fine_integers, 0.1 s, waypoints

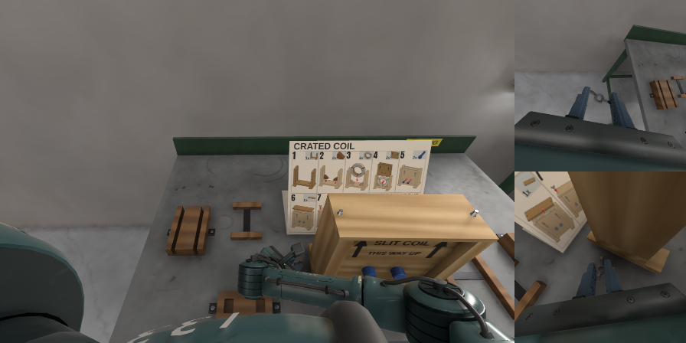R 421 27 48, 62 -35 -70, -50 -87 -1, 16. L 264 776 264, 68 -3 -73, 5 -99 9, 37. Base. Head 19 43. Camera 107 27 676, 69 24 -69, 33 -94 0
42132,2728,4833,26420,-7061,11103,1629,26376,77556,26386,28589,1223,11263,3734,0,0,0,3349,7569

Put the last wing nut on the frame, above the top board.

40996,3244,11448,26376,-7082,11090,0,30635,70815,25451,26251,1215,11557,2749,-2,-11,0,3235,7572
